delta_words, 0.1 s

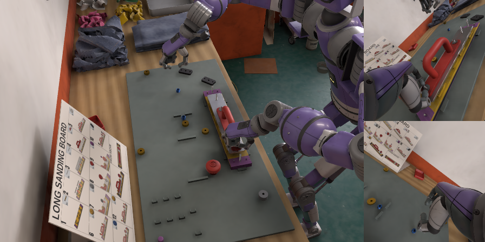R -76 754 1064, 0 100 0, -98 0 -19, 13, tips 17 27 106, 17 67 108, 6 43 74, -10 40 66. L 120 867 754, -10 99 -2, 94 9 -33, 5, tips 18 -32 107, 18 -60 109, 6 -44 64, -10 -42 57. Base. Camera 915, -5 70 72, 100 7 0

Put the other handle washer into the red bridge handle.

R left 8 away 42 tipaway 0 open 1t500500500i500500500m500500499r500500500 L right 0 open 4t500503500i500497500m500500500r500501500 B500500500
